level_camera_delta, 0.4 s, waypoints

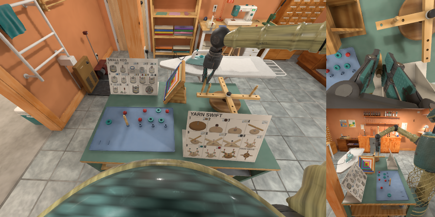R 265 459 621, 0 100 0, 85 0 -52, 15. Base. Head 3 50. Camera 1565, 0 77 64, 100 0 0

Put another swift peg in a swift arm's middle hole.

R625491586500525499494 B500500500
